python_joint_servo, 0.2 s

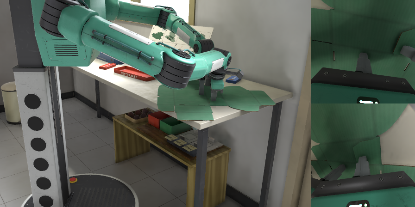R joints 68 19 -84 82 -100 66 -120, 619 33 22, 1 38 -92, -1 -92 -38, 0. L joints 79 33 -100 96 78 -75 65, 579 133 15, 0 0 -100, -1 -100 0, 0. Torso joints 633. Base. Camera 384 -1278 483, -1 94 -35, 100 1 0
right.servo_j([1.189, 0.338, -1.468, 1.431, -1.739, 1.147, -2.087])
right.gripper.move(0.000)
left.servo_j([1.376, 0.569, -1.744, 1.673, 1.369, -1.314, 1.132])
left.gripper.move(0.000)
torso.move(0.633)
base.move(0.000, 0.000, 0.000)

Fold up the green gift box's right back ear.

right.servo_j([1.188, 0.333, -1.469, 1.422, -1.737, 1.146, -2.091])
left.servo_j([1.367, 0.565, -1.749, 1.663, 1.363, -1.303, 1.127])
